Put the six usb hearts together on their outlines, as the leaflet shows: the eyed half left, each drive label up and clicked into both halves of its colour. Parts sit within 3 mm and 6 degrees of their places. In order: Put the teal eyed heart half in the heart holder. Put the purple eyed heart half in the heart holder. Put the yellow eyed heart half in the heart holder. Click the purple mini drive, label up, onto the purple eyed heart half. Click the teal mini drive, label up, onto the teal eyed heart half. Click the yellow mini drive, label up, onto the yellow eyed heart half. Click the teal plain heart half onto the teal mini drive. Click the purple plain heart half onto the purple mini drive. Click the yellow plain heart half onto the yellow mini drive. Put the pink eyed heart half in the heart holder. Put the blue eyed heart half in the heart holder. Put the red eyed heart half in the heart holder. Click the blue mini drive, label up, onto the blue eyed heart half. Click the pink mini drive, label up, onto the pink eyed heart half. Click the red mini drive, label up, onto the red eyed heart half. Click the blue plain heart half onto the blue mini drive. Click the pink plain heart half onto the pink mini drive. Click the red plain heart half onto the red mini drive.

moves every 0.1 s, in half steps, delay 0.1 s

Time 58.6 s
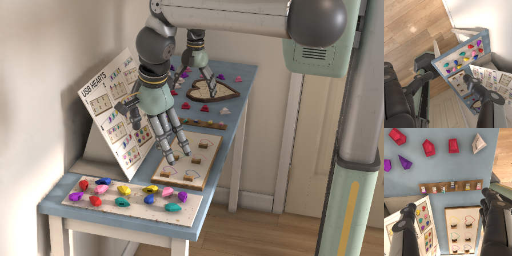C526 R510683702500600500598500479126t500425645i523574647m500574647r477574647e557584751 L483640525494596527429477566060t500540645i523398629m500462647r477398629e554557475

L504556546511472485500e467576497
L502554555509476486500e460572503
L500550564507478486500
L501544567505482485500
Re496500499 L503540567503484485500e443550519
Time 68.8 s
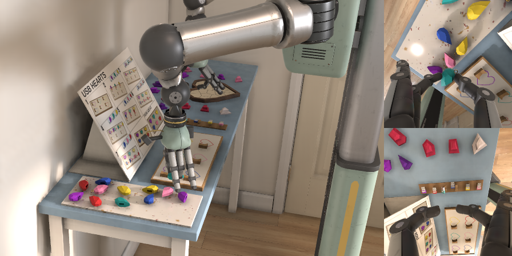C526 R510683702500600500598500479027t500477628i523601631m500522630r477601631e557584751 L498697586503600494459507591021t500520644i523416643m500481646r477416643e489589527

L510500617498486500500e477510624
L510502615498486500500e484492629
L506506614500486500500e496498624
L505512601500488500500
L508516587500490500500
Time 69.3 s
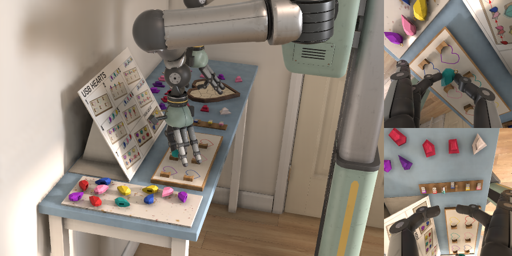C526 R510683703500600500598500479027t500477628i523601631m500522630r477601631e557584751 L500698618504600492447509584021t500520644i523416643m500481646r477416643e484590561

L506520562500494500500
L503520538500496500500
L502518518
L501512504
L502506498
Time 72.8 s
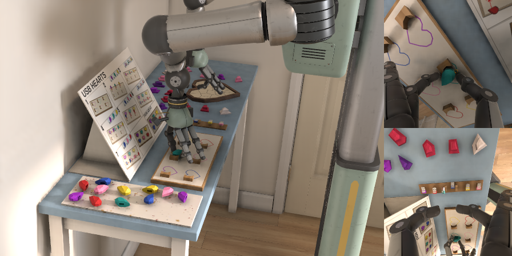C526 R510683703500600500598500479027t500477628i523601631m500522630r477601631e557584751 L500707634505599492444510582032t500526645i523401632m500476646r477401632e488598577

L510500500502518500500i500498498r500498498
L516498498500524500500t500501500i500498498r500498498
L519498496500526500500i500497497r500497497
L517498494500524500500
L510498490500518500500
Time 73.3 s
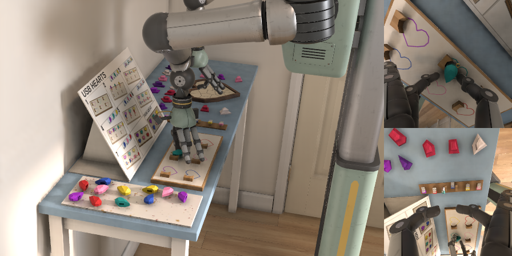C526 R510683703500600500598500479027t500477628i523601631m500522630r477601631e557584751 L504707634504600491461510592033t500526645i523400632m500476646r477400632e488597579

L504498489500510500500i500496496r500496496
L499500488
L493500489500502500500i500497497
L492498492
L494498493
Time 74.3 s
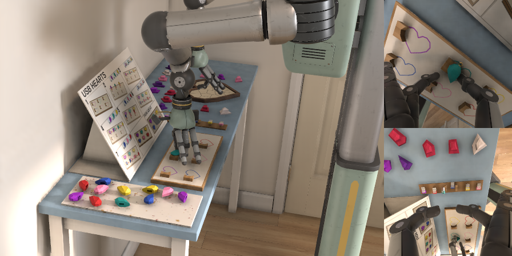C526 R510683703500600500598500479027t500477628i523601631m500522630r477601631e557584751 L503707632503599490468510594033t500527645i523397629m500476646r477400632e487596578

hold
Li500498498
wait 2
R502502498500494500500 L502492500
R500506498500486500500 L502482498502498500500t500501500m500499500
R499510496500474500500 L501472487502492500500
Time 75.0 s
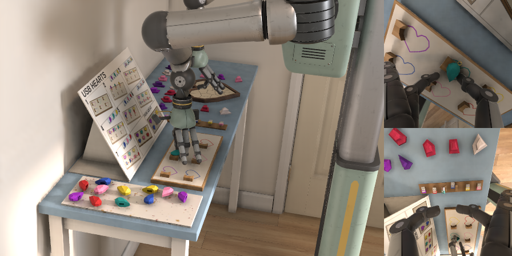C526 R510683702500600500598500480027t500477628i523601631m500522630r477601631e557584751 L503707633503599490468510594033t500526645i523399631m500476646r477400632e487596578

R499514496500464498500 L499466476500484500500
R497522497502452498500 L497464453500470500500
R495526497502444498500 L496466431500454500500
R495530495502436498500 L493470409502438502500e490486394
R493532495502432498500 L491476391502426502500e498486375
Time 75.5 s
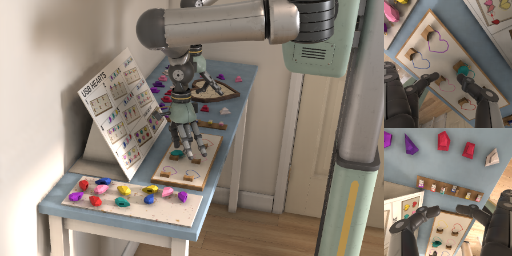C526 R509689702502600500598498518027t500477628i523601631m500522630r477601631e554586749 L502698623505600492447510584034t500527645i523399631m500475647r477400632e484592566

R493532495503430497500 L492482383502420502500
R495534497503430497500 L493484382500418502500
R495534497503430497500e471506480 L494488384500418502500
R495534497502432500500e473502482 L494492384500418502500
R496530499502438500500e478508483 L493496382500418502500
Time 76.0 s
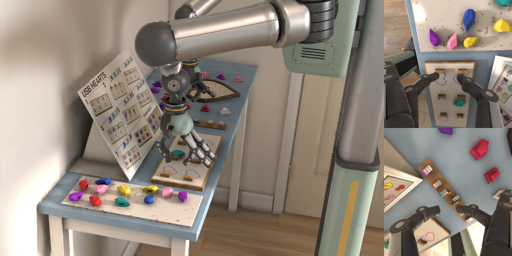C526 R507699702504600505566494575027t500477628i523601631m500522630r477601631e547588744 L500693593507600498404507526034t500527645i523399631m500475647r477400632e489589528

R498528498504448499500 L494498386500422500500
R498526498502460500500 L495498399498430500500
R498520498500472500500 L495498417498442502500
R500514502500484502500 L497498443498460502500
R502508502500492502500 L500498463500474500500
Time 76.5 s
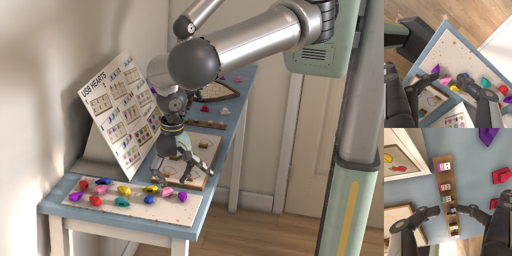C526 R505707702502600508525492596027t500477628i523601631m500522630r477601631e542591741 L497693563505600503411506454034t500527645i523399631m500475647r477400632e510587496

R502504502 L500498484500486500500
R500500500500500500500
hold
R502498500
hold
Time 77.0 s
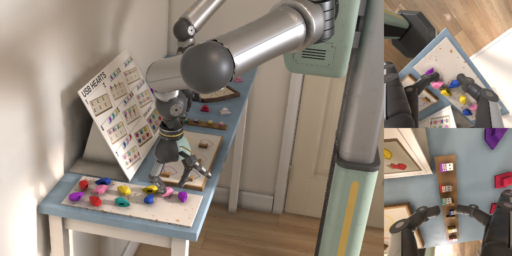C526 R505708702502600508523491597027t500477628i523601631m500522630r477601631e542591741 L497693559505600503416506446034t500527645i523399631m500475647r477400632e512587494

hold
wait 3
L502500502
hold
L502498502
hold
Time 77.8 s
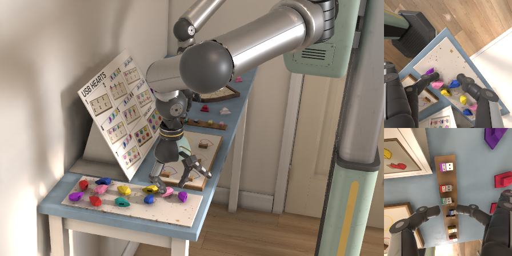C526 R505708702502600508523491597027t500477628i523601631m500522630r477601631e542591741 L497693560505600503416506446034t500527645i523399631m500475647r477400632e512587494

hold
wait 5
R502506502500496500500
R502514502500494500500
R502522502500492500500
R502526502500492500500
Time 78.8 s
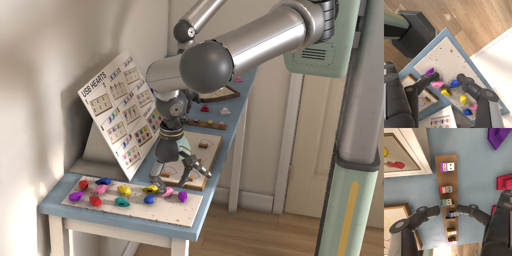C526 R505710702502600508520491598027t500477628i523601631m500522630r477601631e542592740 L497693560505600503416505446034t500527645i523399631m500475647r477400632e512587494

R502524502
R502518502
R502510500
R502506500
Rt500500501
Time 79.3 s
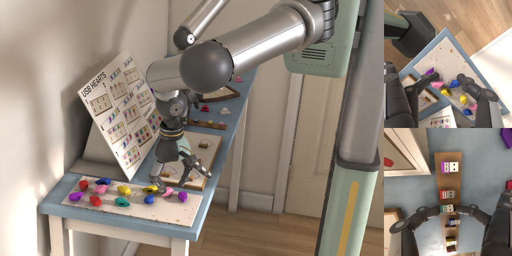C526 R505715702502600508518491598027t500477628i523601631m500522630r477601631e541595739 L497693560505600503416505446034t500527645i523399631m500475647r477400632e512587494

hold
hold
Rt500499502
hold
Rt500498502
hold
Rt500498502
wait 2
R499496504502496500500t500502501i500502498m500497500r500502498
R497490505502494500500t500504501m500495500
R497490503
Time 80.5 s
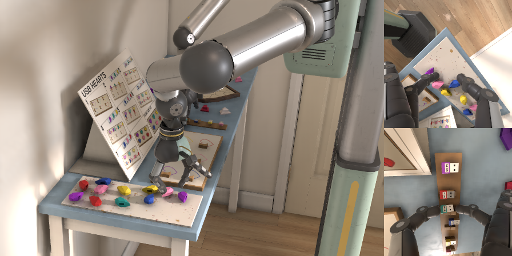C526 R505715702502600509516491598025t500478629i523601631m500521630r477601631e541595739 L497693560505600503416506446034t500527645i523399631m500475647r477400632e511587494

R500494500500498502500t500501499i500502498m500499499r500502498
Rt500503498i500500499m500496498r500500499
Rt500501500i500503498m500499501r500502498
R498500500t500500499m500498500
R494500501t500501499i500501499m500496498r500502498
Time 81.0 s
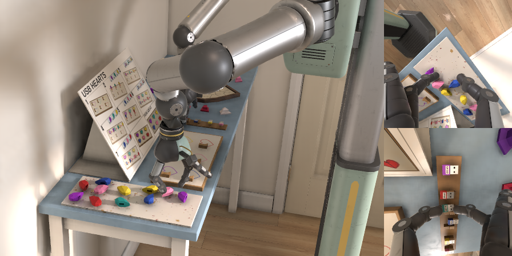C526 R504714702501600509514491599018t500481629i523600632m500517630r477598633e541594739 L497693560505600503416505446034t500527645i523399631m500475647r477400632e512587494

R490498502t500502498i500495504m500494497r500497502
R490498502t500501500i500495504m500497499
R496498501i500499500m500499500r500501499
R502496500t500500501i500504497m500501500r500505496
Rt500499500m500502500
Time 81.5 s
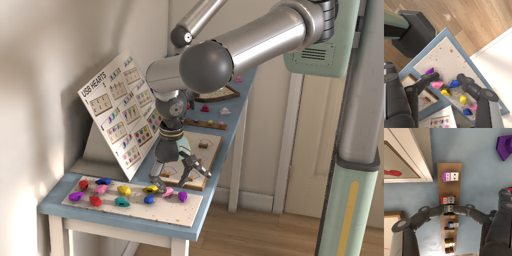C526 R502714703501600509514491599017t500481628i523597633m500516630r477593637e540594738 L497693560505600503416506446034t500527645i523399631m500475647r477400632e512587494

R502496502t500498500m500502500
Rm500502500
Rt500497500m500504500r500505496
Ri500500499
Ri500501499
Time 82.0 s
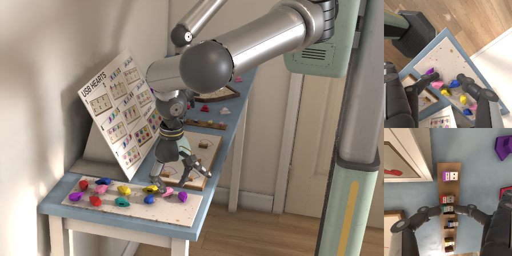C526 R502713703501600509514491599023t500479628i523602630m500520630r477597634e540594739 L497693560505600503416506446034t500527645i523399631m500475647r477400632e512587494

Rr500504496
hold
Rt500499501i500503497
Rr500504496
Rr500504496
Ri500503497
hold
hold
Rr500504496
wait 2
R506502501500508500500r500504496
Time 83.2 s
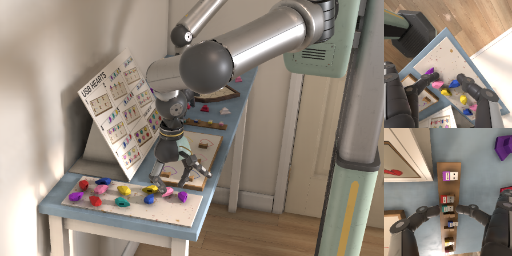C526 R502713703501600509514491599027t500477629i523600631m500522630r477598633e540594739 L497693560505600503416506446034t500527645i523399631m500475647r477400632e512587494

R509504502500514500500
R507502503500510500500
hold
R502498502r500504496
hold
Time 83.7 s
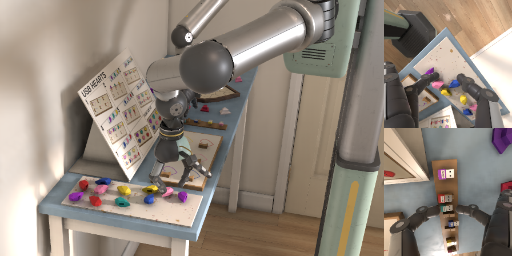C526 R503714703502600509521491597027t500477629i523600631m500522630r477598633e541595739 L497693560505600503416506446034t500527645i523399631m500475647r477400632e512587494

hold
R502500500r500507494
hold
Rr500504496
R502500500t500502500i500503498m500499501
Rt500505500m500496501
hold
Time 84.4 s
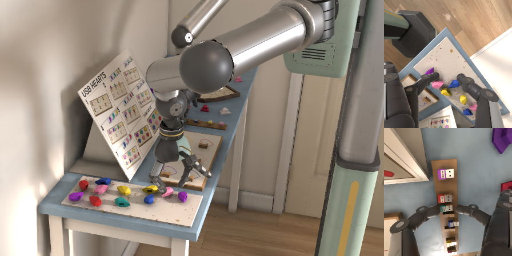C526 R503714703502600509521491597027t500477629i523601631m500521630r477601631e541595739 L497693560505600503416506446034t500527645i523399631m500475647r477400632e512587494

Rt500504500m500495500
Rt500503500m500494500
Rt500503500m500494500
Rt500500499m500497500
Ri500499501m500496497r500504497
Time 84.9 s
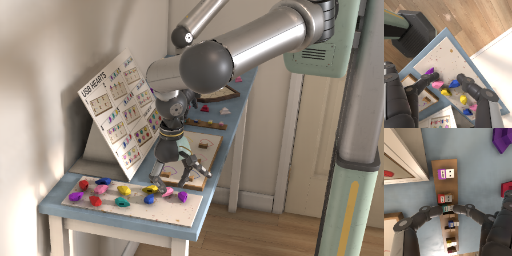C526 R503714703502600509521491597017t500482630i523603629m500516632r477598633e541595739 L497693560505600503416506446034t500527645i523399631m500475647r477400632e512587494

Rt500502497i500494505m500493495r500501500
Rt500502498m500494496r500497503
Rt500505498i500494505m500494497r500493505
R502500502i500494505r500493505
Ri500494505r500494504
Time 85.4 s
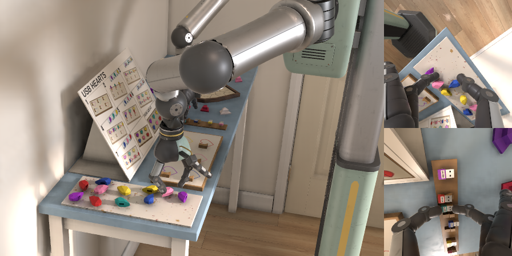C526 R503714703502600509521491597017t500480629i523597634m500515631r477594636e541595739 L497693560505600503416506446034t500527645i523399631m500475647r477400632e512587494

Rt500504498i500493505r500493504
hold
Ri500497502r500493504
Ri500497502r500493504
Ri500496502r500493503
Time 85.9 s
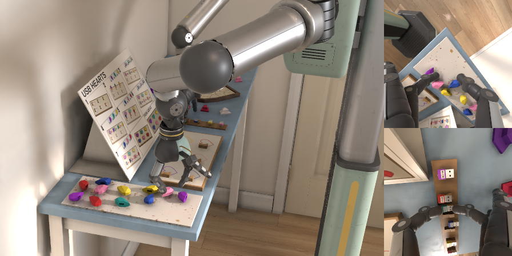C526 R503714703501600509521491597017t500481629i523589640m500515631r477587641e541595739 L497693560505600503416506446034t500527645i523399631m500475647r477400632e512587494

Ri500497501r500495502
hold
R502496500i500497502
R502490500i500495503
R504482499
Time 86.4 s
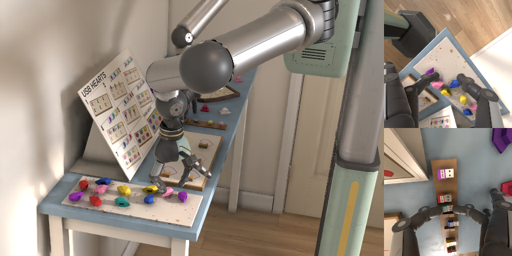C526 R503714703502600509521491597017t500481629i523585642m500515631r477580644e541595739 L497693560505600503416506446034t500527645i523399631m500475647r477400632e512587494

R508476500498502500500i500498501
R514470499
R520468497
R518474498500502498500
R514482499
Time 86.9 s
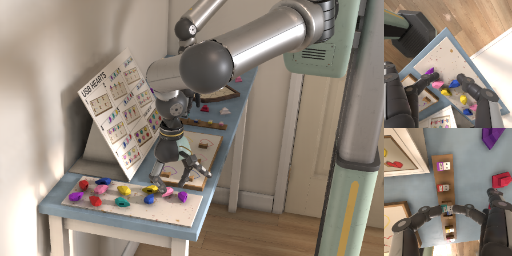C526 R506707703501600508522492597017t500481629i523582644m500515631r477580644e544591742 L497693560505600503416506446034t500527645i523399631m500475647r477400632e512587494

R508490500
hold
hold
R502498500
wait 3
R500508500
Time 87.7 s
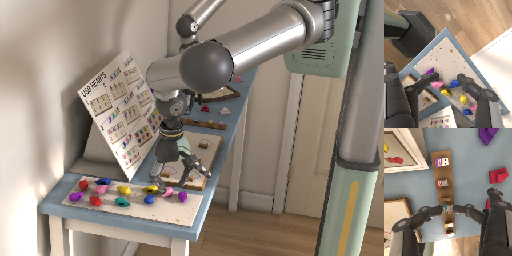C526 R508705703503600508523492597017t500481629i523582644m500515631r477580644e545590743 L497693560505600503416506446034t500527645i523399631m500475647r477400632e512587494

R500518498
R500526498
R498528498
R500520498
R502510500
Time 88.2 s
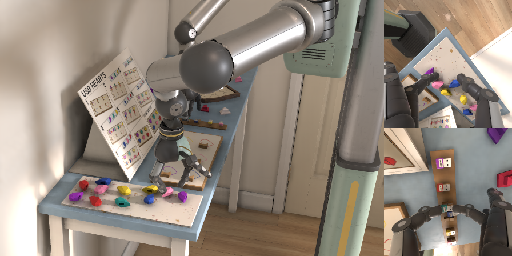C526 R507711702503600508523491597017t500481629i523582644m500515631r477580644e543593741 L497693560505600503416506446034t500527645i523399631m500475647r477400632e512587494

hold
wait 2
Rt500502499m500496498
R500496500t500499500m500499500
Rm500501500
R502496500t500499500
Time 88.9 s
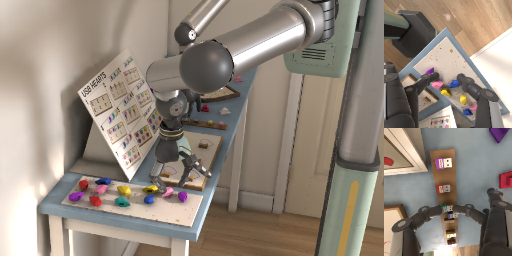C526 R507712702502600508523491597017t500480629i523582644m500515631r477580644e543594741 L497693560505600503416506446034t500527645i523399631m500475647r477400632e512587494

R504496499t500498500i500503499m500503500r500503499
R502494500t500495500i500511493m500506500r500513493
R502490502t500494500i500515490m500508500r500516490
R506484501t500501500i500513490m500501500r500516490
R515478503t500499500i500511492m500501500r500511492
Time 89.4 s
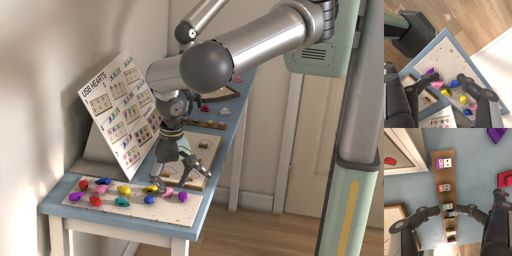C526 R507710702502600508523491597027t500476629i523593637m500521631r477592637e543593741 L497693560505600503416506446034t500527645i523399631m500475647r477400632e512587494

R526476504500504502500t500501500i500507494r500508494
R532486505500506502500i500505496
R534496505500506500500r500504496
R525504502i500503497r500502498
R513508503r500502498
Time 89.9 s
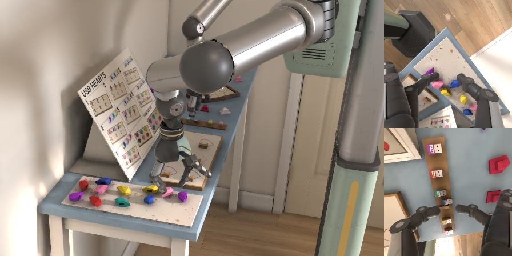C526 R514707703502600508527492596026t500477629i523600631m500521631r477601631e548591745 L497693560505600503416505446034t500527645i523399631m500475647r477400632e512587494

R506506501r500503497
hold
Ri500502498
hold
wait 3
R500508502500498500500
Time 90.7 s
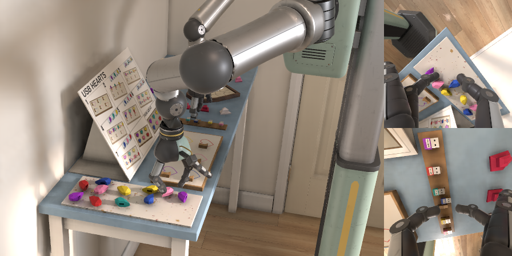C526 R515708704502600508527492596026t500477629i523599632m500521631r477600631e549592745 L497693560505600503416505446034t500527645i523399631m500475647r477400632e512587494

R500516502500496500500
R500522502
R500524502500498500500
R502518500
R502508500
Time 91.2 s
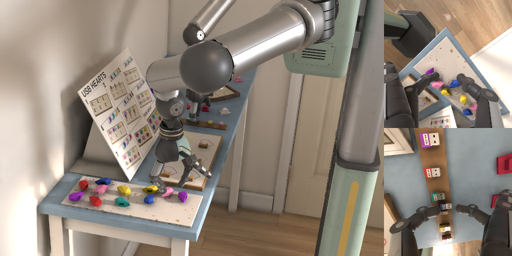C526 R514713704503600508524491597026t500477629i523599632m500521631r477600631e548594744 L497693560505600503416506446034t500527645i523399631m500475647r477400632e512587494

hold
R502500500
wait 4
R502500500
hold
R502500502t500502500m500498500r500502498
Rt500505500m500495500
Rm500495500
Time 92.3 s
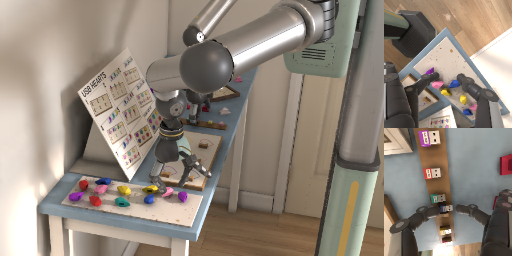C526 R514714704502600508524491597026t500477629i523599632m500521631r477600631e548595744 L497693560505600503416506446034t500527645i523399631m500475647r477400632e512587494

Rt500504500m500495500
Rt500503500m500495500r500503497
Rt500503500m500495500
Rt500499500m500498499
R502500500t500501499i500502498m500495497r500502498
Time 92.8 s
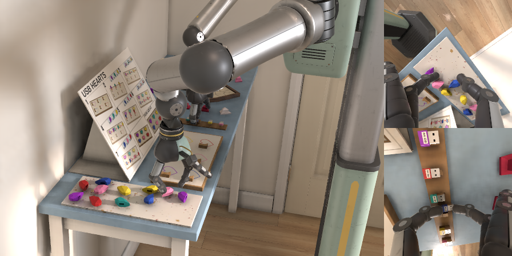C526 R514714704502600508524491597016t500482629i523599632m500515632r477599632e548595744 L497693560505600503416505446034t500527645i523399631m500475647r477400632e512587494

Rt500501498i500498501m500494496r500499501
R502500500t500503498i500496503m500494497r500496503
Rt500503499i500495504r500495504
Rt500502501i500508493m500500502r500506495
Rt500504501m500498502
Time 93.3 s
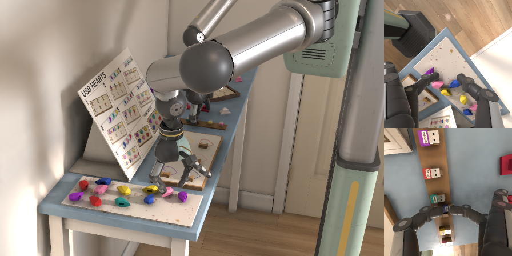C526 R514714704502600508524491597008t500483628i523593638m500509628r477595635e548595744 L497693560505600503416506446034t500527645i523399631m500475647r477400632e512587494

Rt500504501m500498502r500507494
Rt500505500m500496501
Rt500501499m500500501
Rt500503498i500502498m500497498r500499501
Rt500502498i500501499m500497498
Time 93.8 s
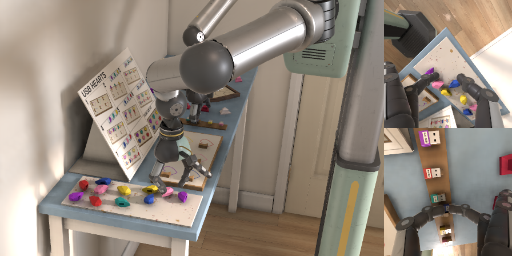C526 R514714704502600508524491597005t500486630i523599632m500508631r477602629e548595744 L497693560505600503416505446034t500527645i523399631m500475647r477400632e512587494

R502500502t500501500i500501500m500499500r500499500
R502498502t500500501i500501499m500500501r500501500
R502496500t500499500m500501500r500501499
R502496500t500498500i500501500m500502500
Rt500497500i500501499m500505500
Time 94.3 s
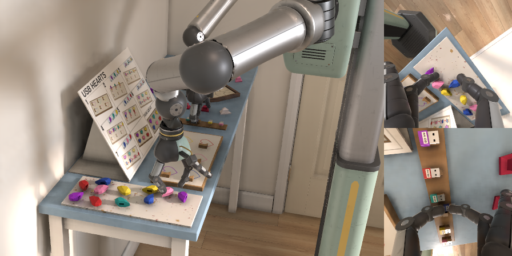C526 R514714704502600508524491597005t500485630i523599633m500508631r477601631e548595744 L497693560505600503416506446034t500527645i523399631m500475647r477400632e511587494

R502496500t500494499i500502498m500508500
R502496500t500492500i500502498m500510500
R502494500m500509500
R502486502t500496499
R502478502
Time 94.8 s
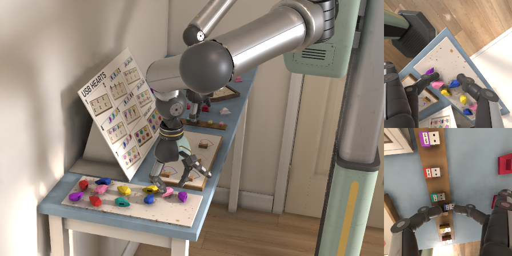C526 R514713704502600508524491597022t500478629i523598633m500518630r477602630e548595744 L497693560505600503416506446034t500527645i523399631m500475647r477400632e512587494

R502476500t500499500i500504496
R502478500
hold
hold
hold
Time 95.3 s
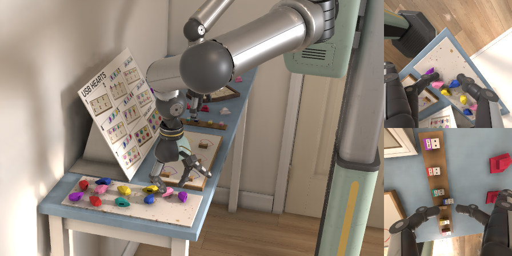C526 R515708704502600508524492597027t500476629i523598633m500521631r477602630e549592745 L497693560505600503416505446034t500527645i523399631m500475647r477400632e512587494

hold
R502498500
Ri500504496
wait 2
R503496503502500500500
R504496507504500499500i500504496
R504494507
R501494506502500500500
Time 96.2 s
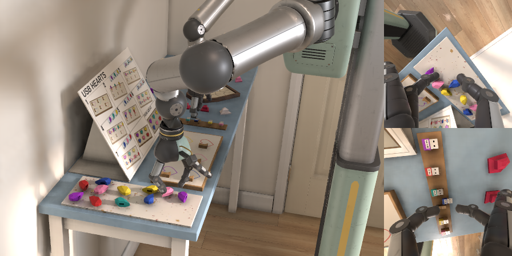C526 R515708705503600510524490596027t500476629i523598633m500521631r477602630e549592745 L497693560505600503416506446034t500527645i523399631m500475647r477400632e512587494

R501496504
R502498502502500502500i500504496
hold
R502498500500500500500
hold
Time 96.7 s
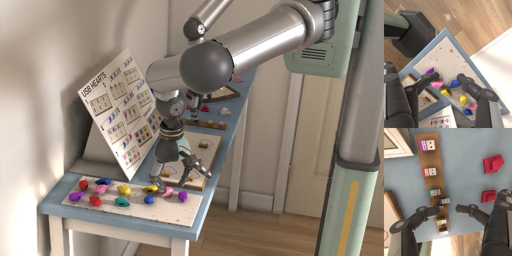C526 R515707706502599511524488596027t500476629i523598634m500521631r477602630e549592745 L497693560505600503416506446034t500527645i523399631m500475647r477400632e512587494

Ri500504496
R502500500
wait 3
R502504500i500504497
R502512500500498500500
R500522500500496500500
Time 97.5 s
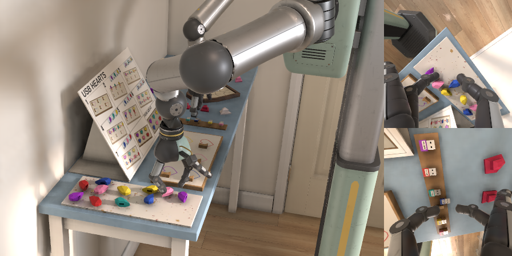C526 R515708706503599511524489596027t500476629i523597634m500521631r477602630e549592745 L497693560505600503416506446034t500527645i523399631m500475647r477400632e512587494

R500526500i500504496
R502524500
R502518500i500504497
R502512500
R502506500
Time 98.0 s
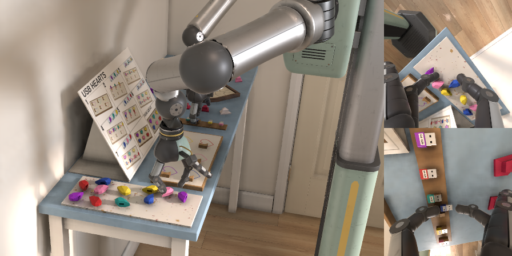C526 R515714706503599511523489597027t500476629i523599632m500521631r477602630e548595744 L497693560505600503416506446034t500527645i523399631m500475647r477400632e512587494

Ri500501499
hold
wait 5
R503498503
R505498503500502500500
R504498501
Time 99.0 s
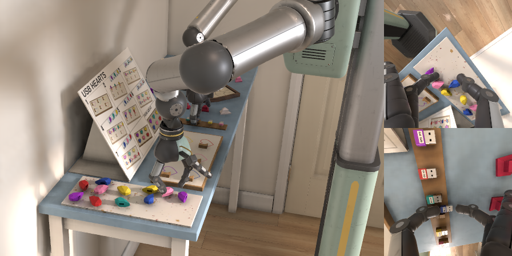C526 R515714706503599511523489597027t500477629i523602629m500521631r477602630e548596744 L497693560505600503416506446034t500527645i523399631m500475647r477400632e511587494

R502498500500502500500
R502498500
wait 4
R502500500
Rt500502500m500498500
Rt500505500m500495500
R502500502
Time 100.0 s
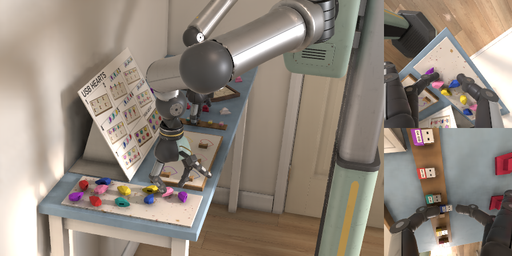C526 R515714706503599511524489596027t500477629i523602629m500521631r477602630e548596744 L497693560505600503416505446034t500527645i523399631m500475647r477400632e512587494

Rt500504500m500495500
Rt500503500m500495500
Rt500503500m500495500
R500500500t500499499m500498498
Rt500501498i500496504m500495496r500497503
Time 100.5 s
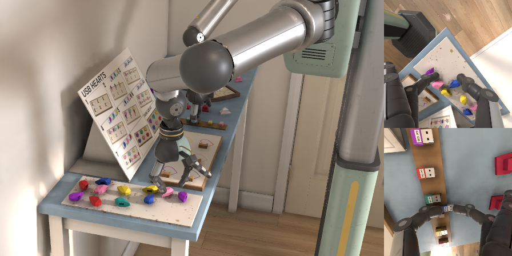C526 R515714706503599511524489596017t500481629i523602629m500516631r477602630e548596744 L497693560505600503416506446034t500527645i523399631m500475647r477400632e512587494

Ri500494505m500494496r500494505
R502500500t500503498i500494505m500494497
Ri500494505m500494498r500494505
Ri500494505r500494505
Rt500503499i500493505r500493505
